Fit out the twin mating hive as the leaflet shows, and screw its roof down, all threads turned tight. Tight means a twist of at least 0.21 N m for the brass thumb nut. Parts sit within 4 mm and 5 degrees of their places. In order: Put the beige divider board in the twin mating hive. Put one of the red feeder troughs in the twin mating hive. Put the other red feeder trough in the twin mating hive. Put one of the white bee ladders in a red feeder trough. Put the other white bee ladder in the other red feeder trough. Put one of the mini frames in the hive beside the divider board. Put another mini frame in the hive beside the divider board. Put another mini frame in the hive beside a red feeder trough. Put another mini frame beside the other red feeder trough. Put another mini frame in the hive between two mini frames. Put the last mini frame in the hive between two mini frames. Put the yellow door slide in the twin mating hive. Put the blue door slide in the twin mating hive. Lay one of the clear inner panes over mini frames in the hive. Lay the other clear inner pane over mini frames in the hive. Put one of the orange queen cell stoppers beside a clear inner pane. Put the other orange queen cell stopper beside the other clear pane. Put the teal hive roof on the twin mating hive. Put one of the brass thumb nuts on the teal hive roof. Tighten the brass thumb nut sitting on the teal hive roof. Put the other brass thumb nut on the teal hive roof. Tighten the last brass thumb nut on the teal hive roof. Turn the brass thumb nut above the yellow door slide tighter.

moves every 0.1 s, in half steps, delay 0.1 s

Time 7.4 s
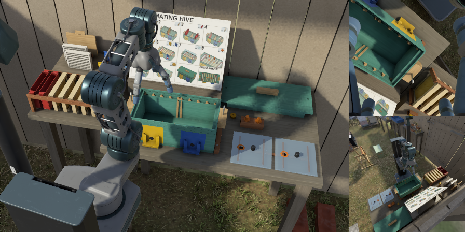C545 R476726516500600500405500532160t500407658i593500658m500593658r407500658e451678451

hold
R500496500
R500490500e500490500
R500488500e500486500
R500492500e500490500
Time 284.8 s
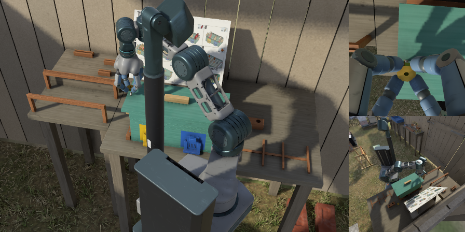C545 R459753541500600500562500421020t500480655i520500655m500519655r480500656e515696507

R501512498i473497483r527497483
R500510500i473497483r527497483
Ri473497483r527497483
R500502500i473497483r527497483
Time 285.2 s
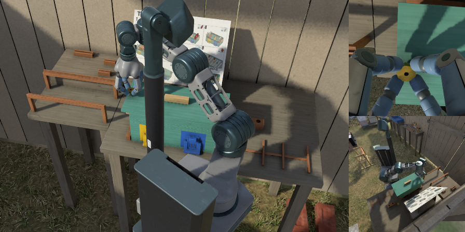C545 R459756541500600500562500421020t500480655i520500655m500519655r480500656e515699508

Ri473497483r527497483
Ri473497483r527497483
R500500500i473497483r527497483
R500504500i473497483r527497483
R500506500i473497483r527497483
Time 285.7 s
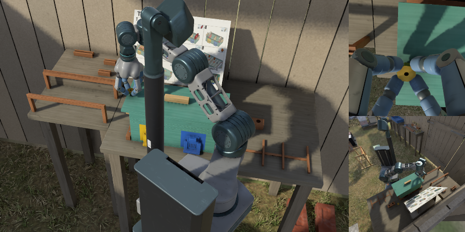C545 R459756541500600500562500421020t500480655i520500655m500519655r480500656e515700508

R500508500i473497483r527497483
R499508502500502500500i473497483m500476486r527497483
R499506502500522500500i473497483r527497483
R499502502500546500500i473497483r527497483
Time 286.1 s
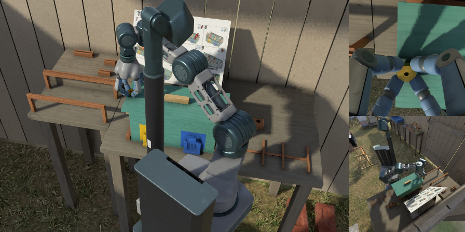C545 R459758541500600500561500421020t500480655i520500655m500519655r480500656e515701509

R499500502500576500500i473497483r527497483
R499500502500600500500i473497483r527497483
R499500502502610501500i473497483r527497483
R499500502502612501500i473497483r527497483
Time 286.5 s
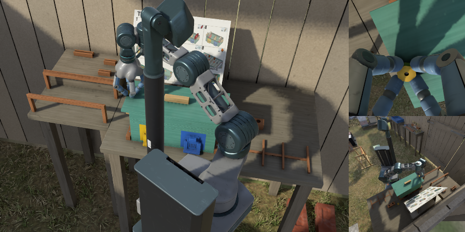C545 R459758541501600500515499401020t500480655i520500655m500519655r480500656e516701507

R499500502502614501500i473497483r527497483
R499500502500614500500i473497483r527497483
R499500502500612500500i473497483r527497483
R499500502500612500500i473497483r527497483
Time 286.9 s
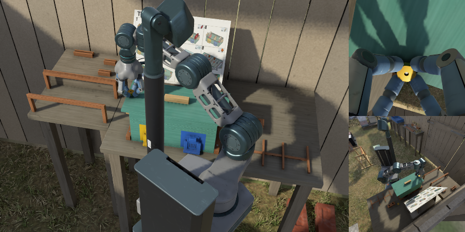C545 R459758541500600500437500422020t500480655i520500655m500519655r480500656e518701503

R502500501500610500500i472497483r527496484
R500500503501610498500i472496483r527496483
R500500500501608498500t500517491i473496483r527496483
R500500500500608500500i472496483r527496483
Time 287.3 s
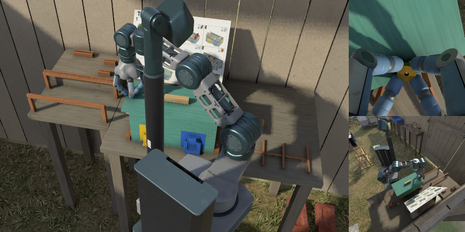C545 R459758541500600500400500493020t500480655i520500655m500519655r480500656e517699500

R500500500500608500500i473496483r527496483
R500500500500608500500i473496483r527496483
R500500500500610500500i473496483r527496483
R500500500501610498500i472496483r527496483
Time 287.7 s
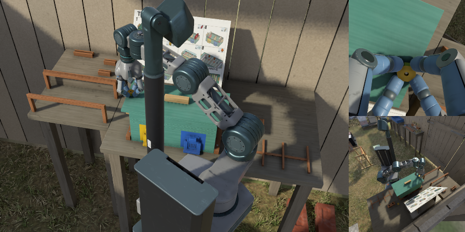C545 R459758541500600499426500567020t500480655i520500655m500519655r480500656e515703498

R500500500501610498500i472496483r527496483
R500500500501610498500i472496483r527496483
R500500500500610500500i473496483r527496483
R500500500500610500500i473496483r527496483
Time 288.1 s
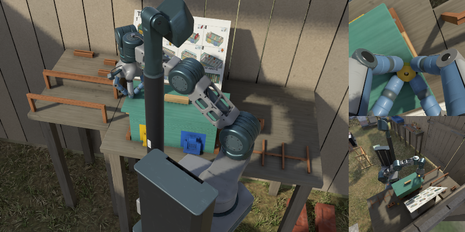C545 R459758541500600500498500600020t500480655i520500655m500519655r480500656e511702497

R500500500501610498500i473496483m500477486r527496483
R500500500501608498500i473496483r527496483
R498500499500594500500i473496483r527496483
R498500499500574500500i473496483r528496483
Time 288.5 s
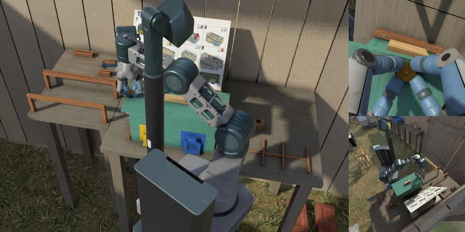C545 R459758541500600500571500570020t500480655i520500655m500519655r479500656e506702497

R498500499500544500500i472496483r528496483
Rt500518491i472496483r528496483
Ri472496483r528496483
Ri472496483r527496483
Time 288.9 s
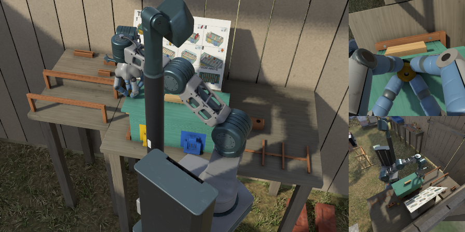C545 R459758541500600500592500539020t500480655i520500655m500519655r480500656e504702498

Rt500514493i477497487m500481489r523497487
Rt500505498i491499496m500492497r509499496
R500500500500492500500t500499500i501500500m500501500r499500500
R500500500500470500500t500497500i503500500m500503500r497500500
R500500500500444500500t500495500i505500500m500504500r496500500
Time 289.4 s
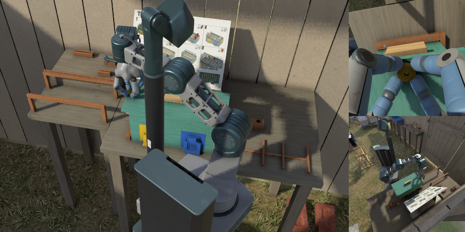C545 R459758541500600500590500544024t500478656i522500656m500521656r478500656e504702498

R500500500500420500500t500493500i507500500m500508500r493500500
R500500500500404500500t500494501i506500501m500508501r494500501
R500500500500398500500t500496501i505500501
R500498500500396500500t500498501i503500501r498500501
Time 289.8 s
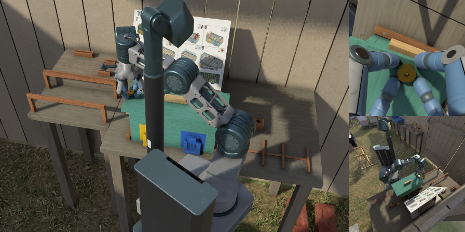C545 R459758541500600500548500588039t500471656i528500656m500529656r471500657e507701497

R500498500499396502500m500501501r498500501
R502498501499396502500t500499501
R502500501499398502500
R500498500500398500500
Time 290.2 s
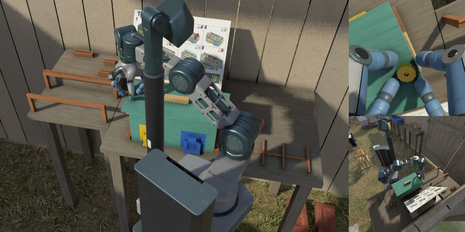C545 R459758541500600500473500596042t500470657i530500657m500531657r470500658e512701497

R500498500500396500500
R500498500499396502500
R502500501499396502500
R500500500500396500500
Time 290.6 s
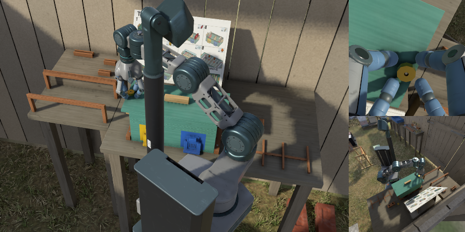C545 R459758541500600500413500550042t500469658i530500657m500531658r469500658e516701498

R498500499500396500500
R499500502500398500500
R500500500500396500500
R500500500500396500500
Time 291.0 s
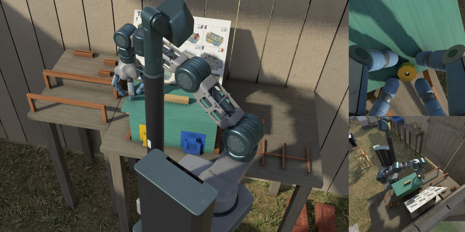C545 R459758541500600500403500475042t500469658i530500657m500531658r469500658e517703501

R501500498500396500500
R501500498499398502500
R500500500497410500500
R500500500498428499500
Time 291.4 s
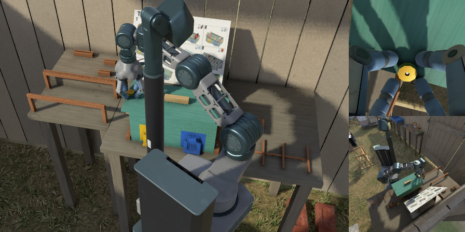C545 R459758541500600500447500415042t500469658i530500657m500531658r469500658e518702504

R500500500500458500500
hold
R501500498500498500500
hold
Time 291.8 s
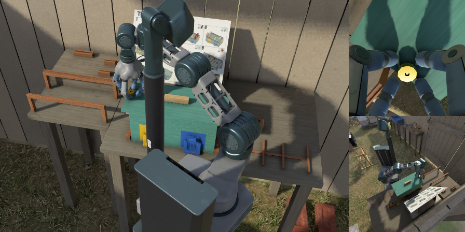C545 R459758541500600500471500404042t500469658i530500657m500531658r469500658e517701505

Rt500506500i496500501m500495500r505500500
R500500500i490500501
R500502500t500506500i494500500m500495500r506500500
R500502500500502500500t500506500i494500500m500495500r506500500
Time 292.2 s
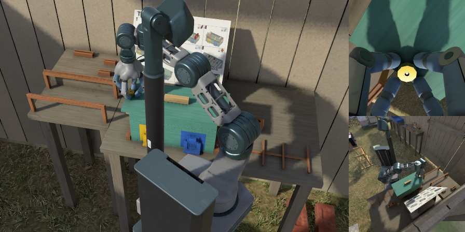C545 R459758541500600500471500404033t500474658i525500658m500527658r473500658e517702505

R502500501500506500500m500495500r505500500
R502500501500522500500t500503499i495500499m500496499r504500499
R500500500500544500500t500505497i491500496m500492496r507500496
R500500500500570500500t500505497i490500495m500492496r508500496
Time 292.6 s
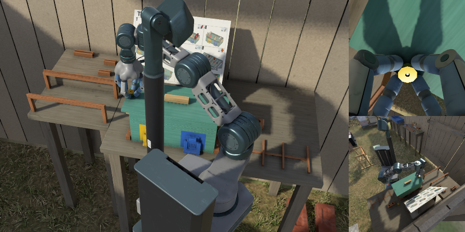C545 R459758541500600500460500408025t500479658i522500658m500523658r478500657e517702505

R498500499500590500500i491500496r507500497
R498500499500600500500t500505498i489500495m500491496r508500496
R498498499502602501500t500507496i486500493m500488494r512500494
R498498499502604501500t500508496i485500492m500487493r513500493
